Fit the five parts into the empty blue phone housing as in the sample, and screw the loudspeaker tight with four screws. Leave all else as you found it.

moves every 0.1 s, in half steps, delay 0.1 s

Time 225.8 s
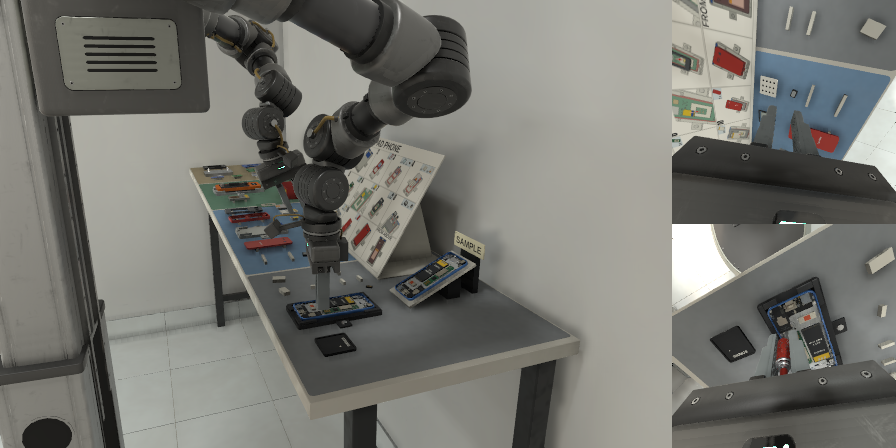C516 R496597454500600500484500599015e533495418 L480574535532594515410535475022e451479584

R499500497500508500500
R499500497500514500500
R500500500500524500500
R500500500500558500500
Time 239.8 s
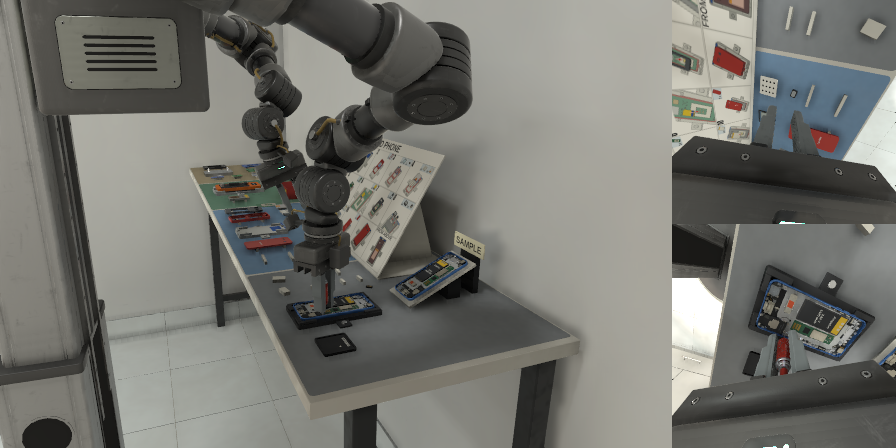C516 R497597454500600500554500584015e533497416 L480574535532594515410535475022e450480584

R500500500500492500500
R500498500500490500500
R500496500500472500500e501508494
R498494499500450500500
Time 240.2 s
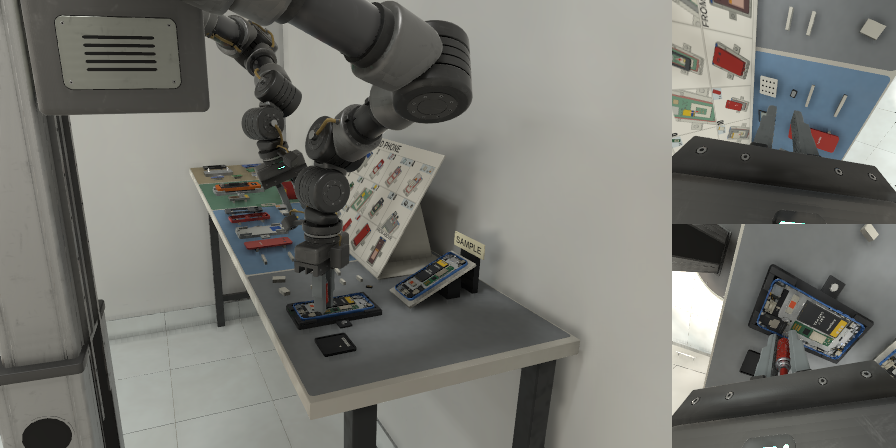C516 R497597454500600500547500588015e533497416 L480574535532594515410535474022e450480584

R497494501500426500500
R499494502500414500500
R496498502500422500500
R496498502500442500500
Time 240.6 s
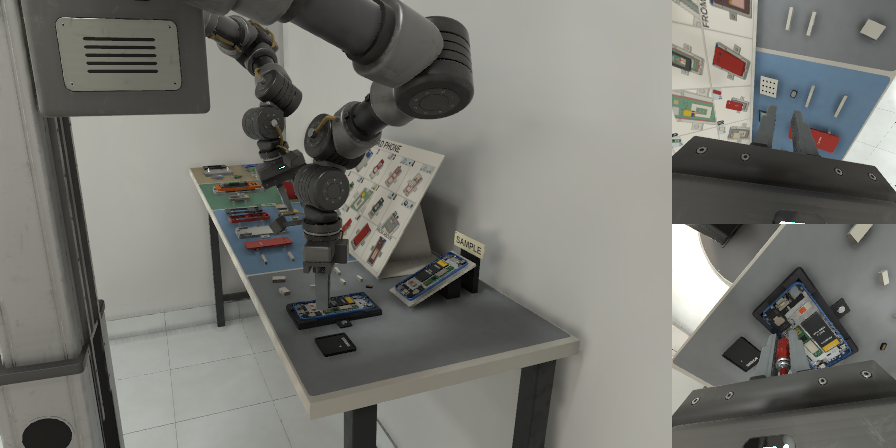C516 R497596454500600500499500600015e534493418 L480574535532594515410535475022e451480584

R497500501500468500500
hold
hold
hold
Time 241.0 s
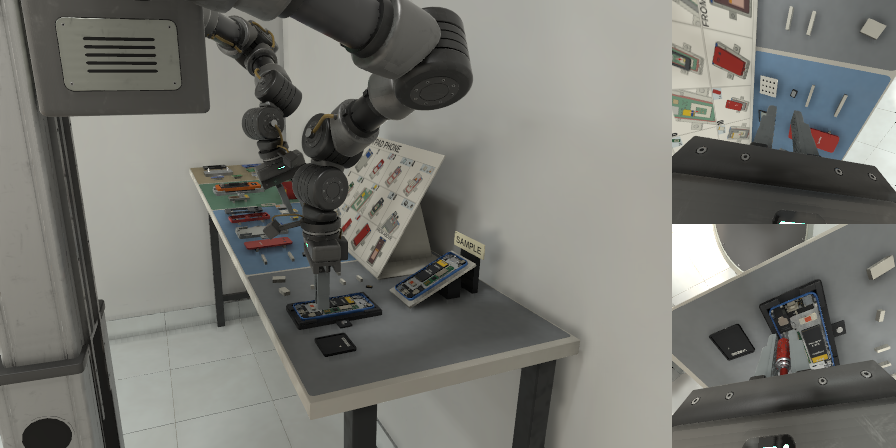C516 R496596454500600500479500598015e533492419 L480574535532594515410535475022e451480584

hold
hold
hold
hold
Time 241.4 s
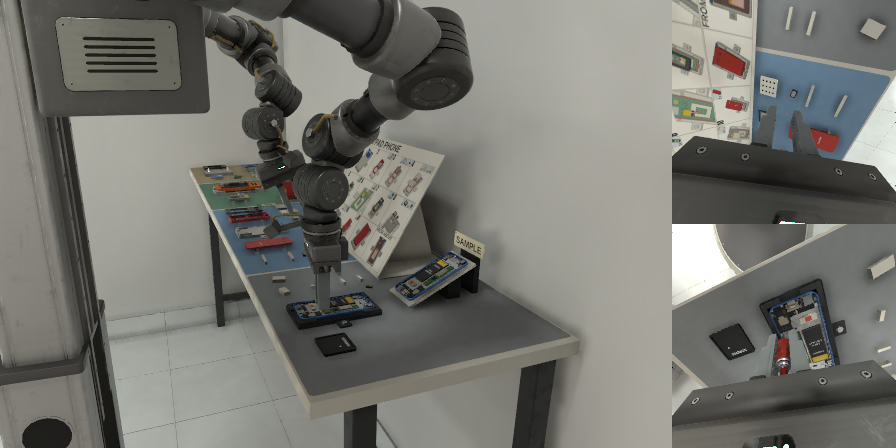C516 R496596454500600500480500598015e533492419 L480574535532594515410535475022e451480584

hold
R500500500500484500500
R500500500500472500500
R500502500500480500500
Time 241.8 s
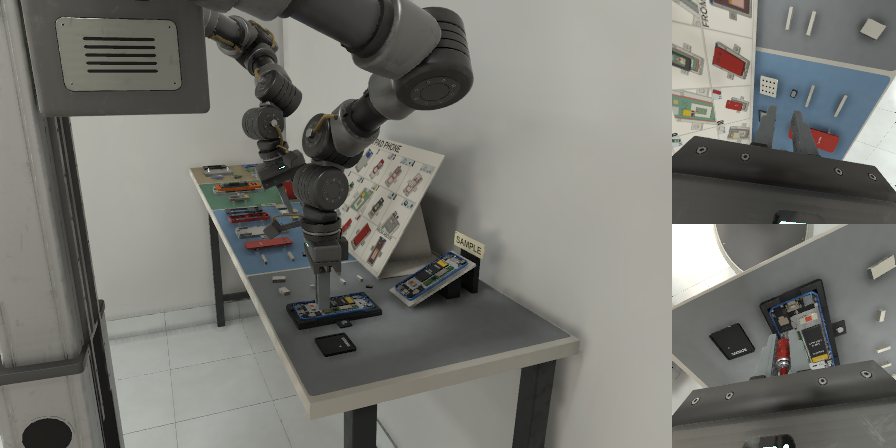C516 R496596454500600500474500596015e533492420 L480574535532594515410535475022e451480584

R500502500500500500500
R500502500500512500500
R500500500500516500500
R498500499500516500500
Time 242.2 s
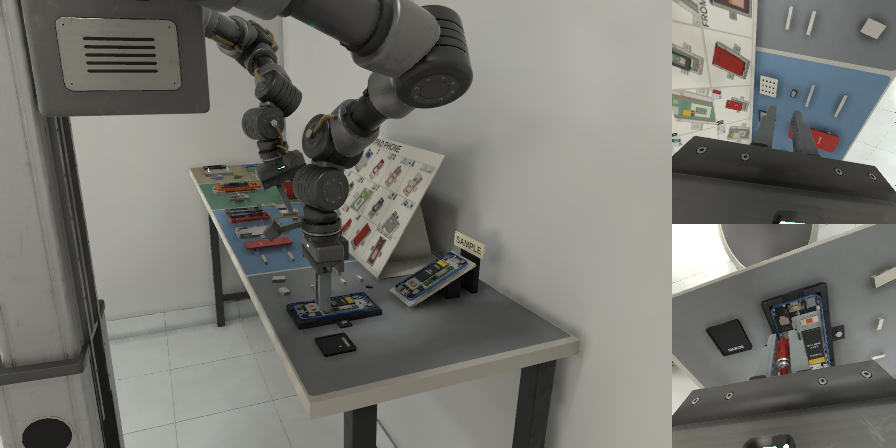C516 R497597454500600500473500596015e533492420 L480574535532594515410535475022e451480584

R498500499500516500500
R500500500500516500500
R500500500500516500500
R500500500500516500500
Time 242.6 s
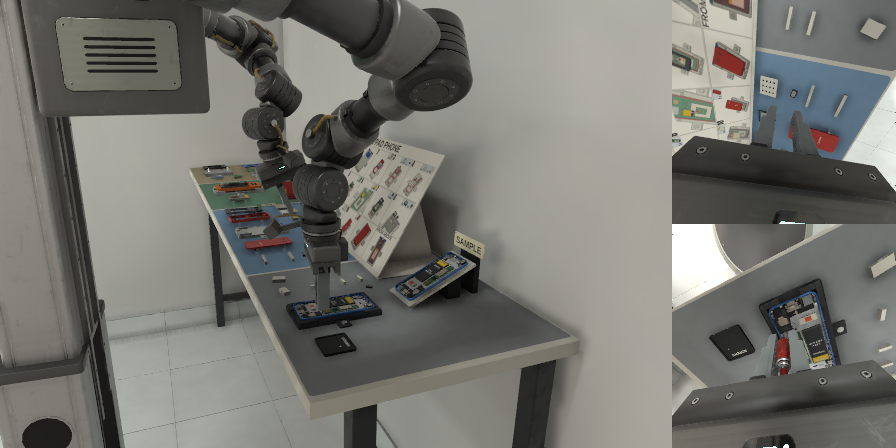C516 R496597454500600500484500599015e533493419 L480574535532594515410535475022e451480584

R500500500500514500500
R500500500500514500500
R500500500500514500500
R500500500500516500500
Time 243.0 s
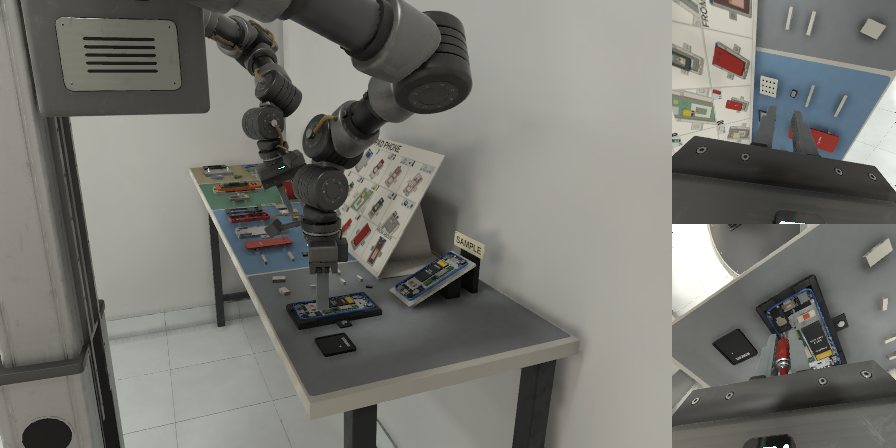C516 R496597454500600500494500600015e533494418 L480574535532594515410535475022e451480584

R500500500500516500500
R500500500500516500500
R500500500500514500500
hold
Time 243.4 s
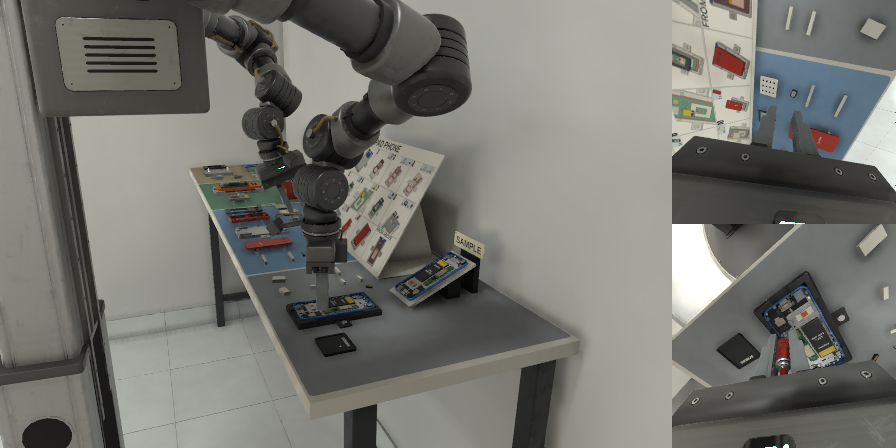C516 R496597454500600500505500600015e533495418 L480574535532594515410535475022e451480584

R500500500500504500500
hold
hold
hold
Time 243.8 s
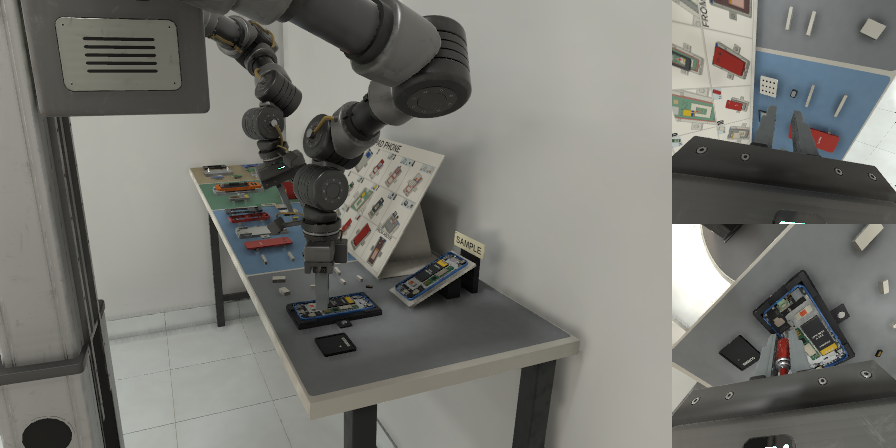C516 R496597454500600500507500600015e533495418 L480574535532594515410535475022e451480584

R500500500502542501500
R500502500502584501500
R501502498500610500500
R501502498500612500500
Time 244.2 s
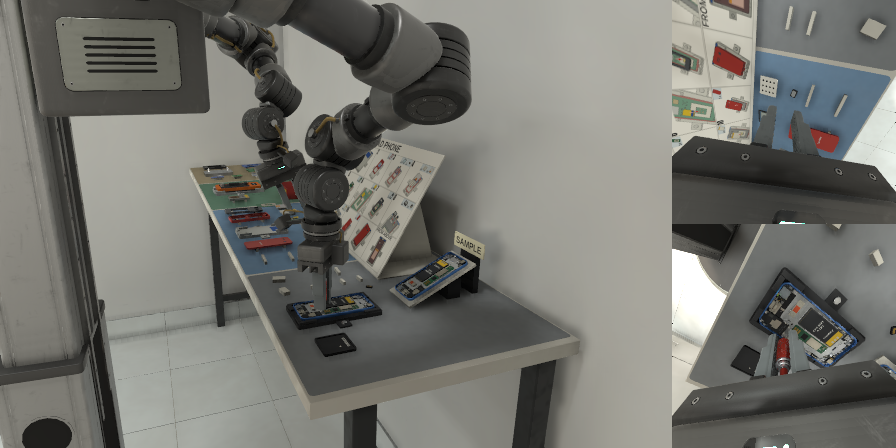C516 R496597454500600500550500587015e533499415 L480574535532594515410535475022e451480584

R498502499500614500500
R498502499500612500500
R498502499500612500500e495518490
R500502500500612500500
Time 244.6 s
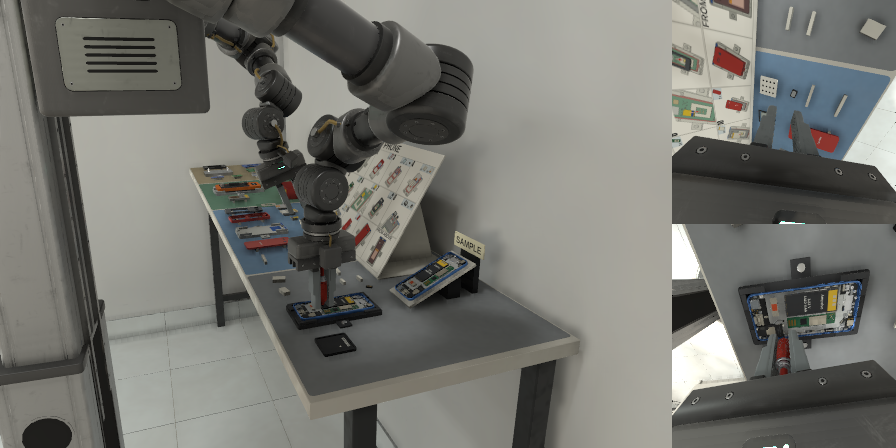C516 R496597454500600500596500527015e532504411 L480574535532594515410535475022e450480584

R500502500500612500500e499500502
R500502500500614500500
R500502500501614498500e501494506
R501502498500612500500
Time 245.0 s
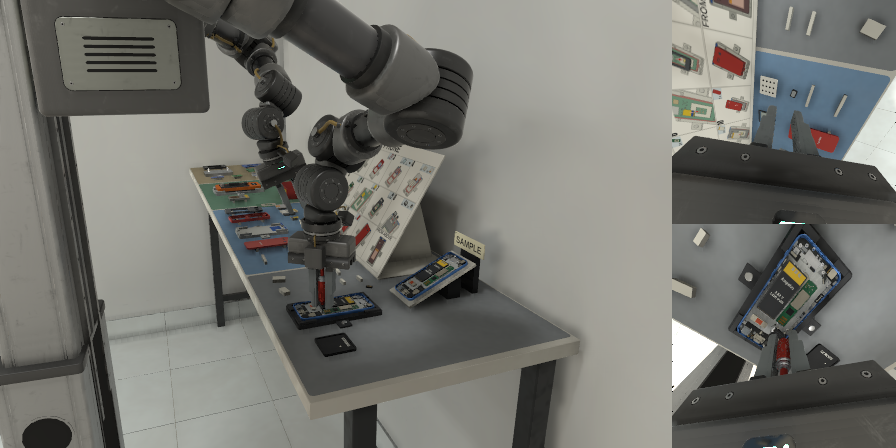C516 R496597454500600500588500452015e532505411 L480574535532594515410535475022e450480584

R501502498500612500500e502492504
R501502498500612500500
R501502498500612500500e500494504
R500502500500614500500e498502499
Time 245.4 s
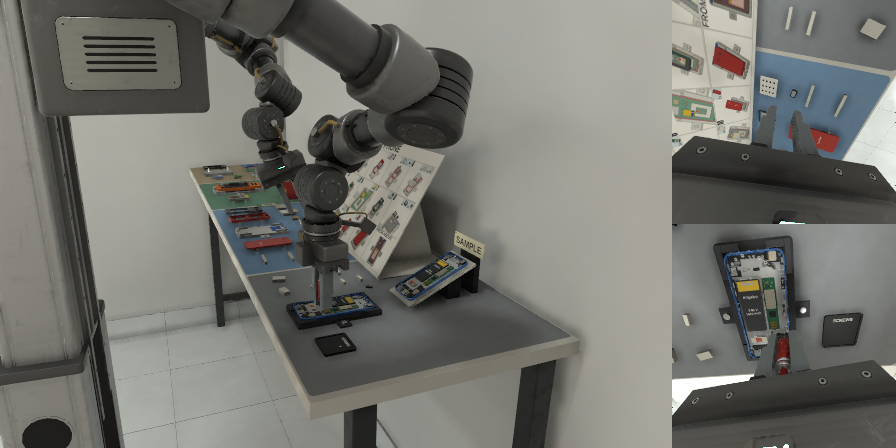C516 R496597454500600500530500405015e532505411 L480574535532594515410535475022e450480584

R500502500500612500500e501494506
R500502500500614500500e498504499
R500502500500614500500e501498503
R500502500500612500500e499504497
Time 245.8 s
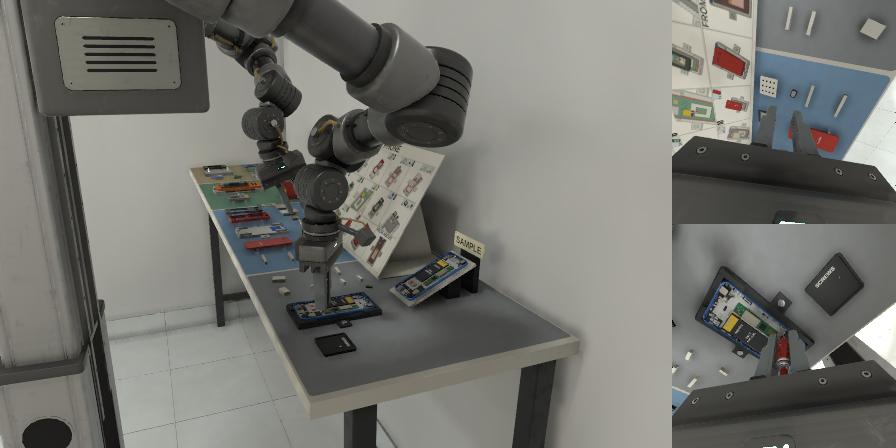C516 R497597454500600500456500410015e532504411 L480574535532594515410535475022e450480584

R501502498500612500500e500502500
R501502498500612500500e499504497
R501502498500614500500e500500500
R501502498500614500500e499502497
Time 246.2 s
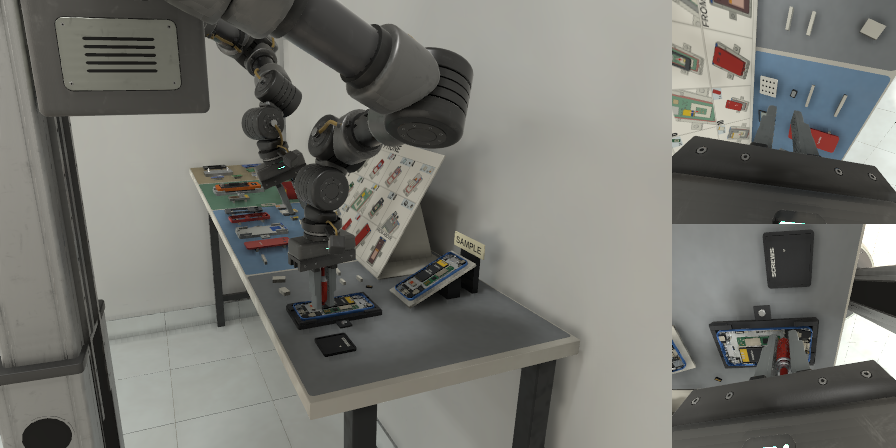C516 R497597454500600500406500466015e532504411 L480574535532594515410535475022e450480584

R498502499500614500500e500500500
R498504499500614500500e498502499
R498504499500612500500
R500502500500606500500
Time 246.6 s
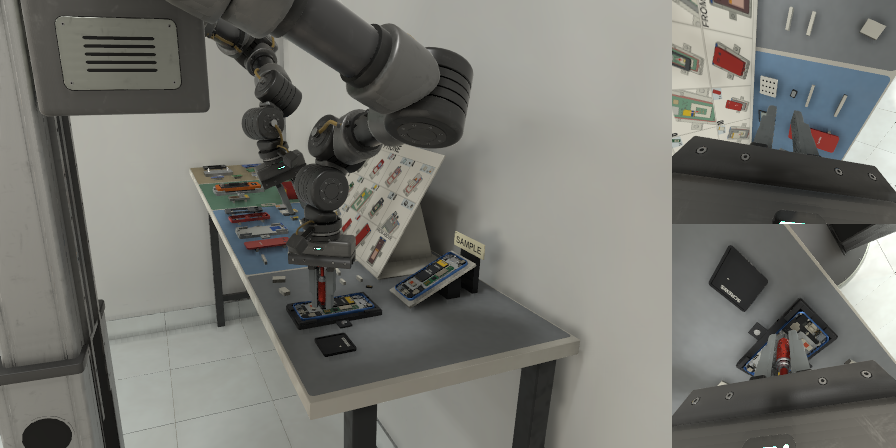C516 R496597454500600500409500541015e532505411 L480574535532594515410535475022e450480584

R500502500500570500500
R500504500500530500500
hold
hold
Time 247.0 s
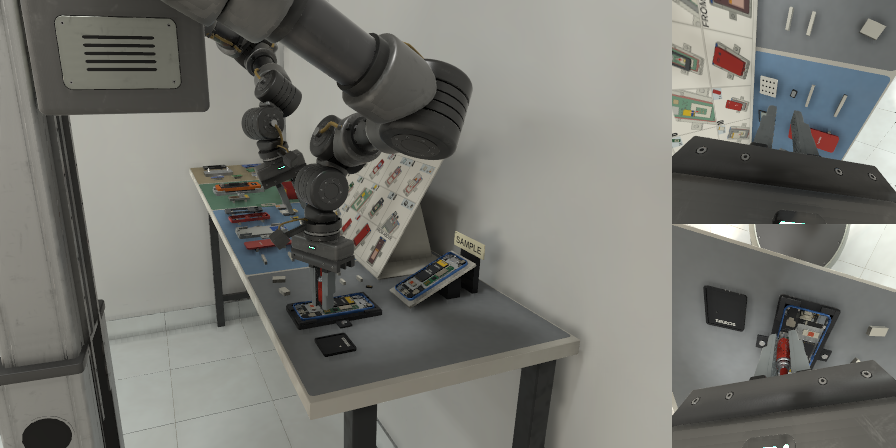C516 R496597454500600499426500567015e531508409 L480574535532594515410535475022e450480584

R500500500
R501496498500492500500
R501496498500450500500e509482508
R498498499500404500500
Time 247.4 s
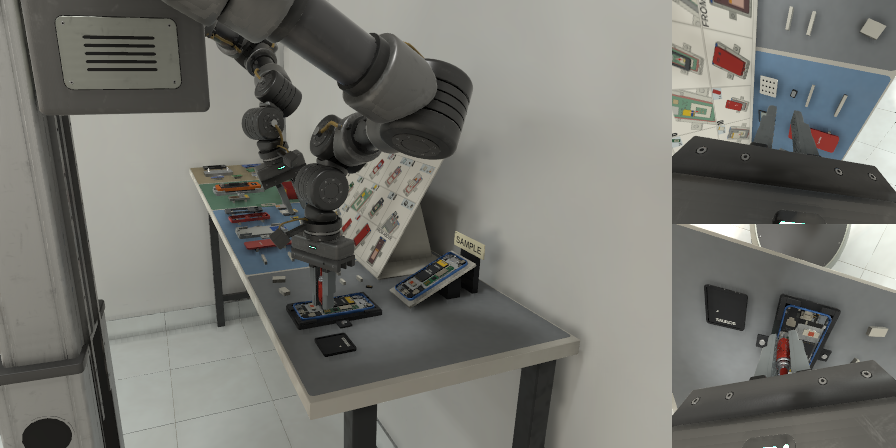C516 R497596454500600499419500559015e532507410 L480574535532594515410535474022e450480584

R499498502500376500500e510464522
R500498500500370500500
R500498500500368500500
R500500500500368500500e504464524
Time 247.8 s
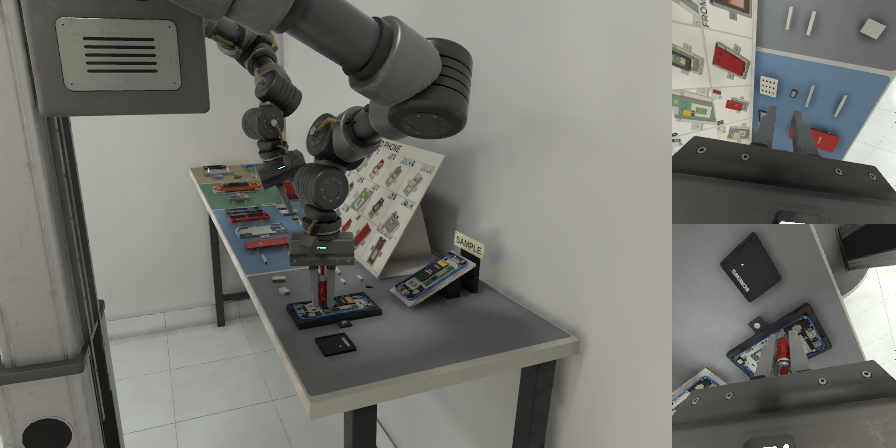C516 R497596454500600500403500476015e533500414 L480574535532594515410535475022e451480584

R500500500500370500500e501480514
R500500500500368500500e500488507
R500500500500368500500e500498500
R500500500500370500500e500500500
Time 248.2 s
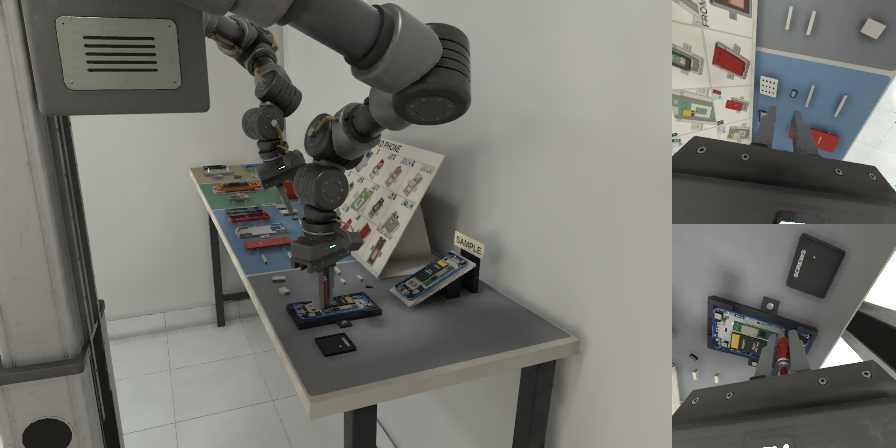C516 R497596454500600500458500409015e533497416 L480574535532594515410535475022e450480584

R500500500498370499500e501496503
R500500500498370499500e500502500
R500498500500368500500e499500502
R498500499500368500500e502502497
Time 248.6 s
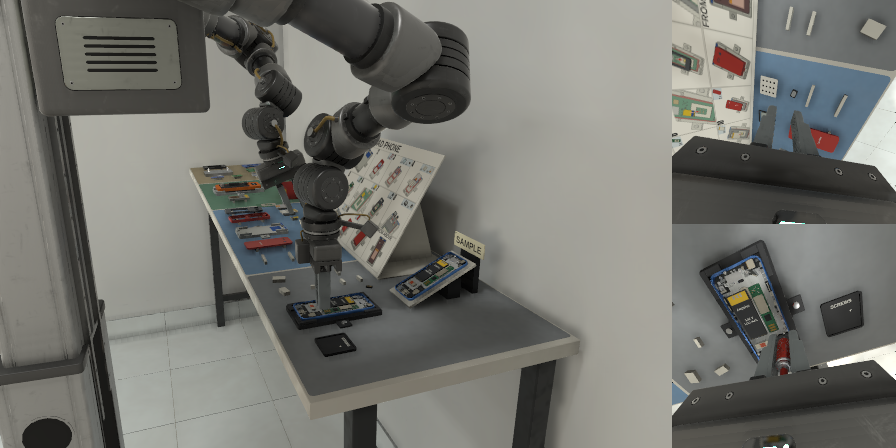C516 R496596454500600500543500410015e533497416 L480574535532594515410535474022e450480584

R500498500500368500500e500498500
R501500498500370500500e500500500
R500500500500370500500e500504496
R500500500500370500500e501502498
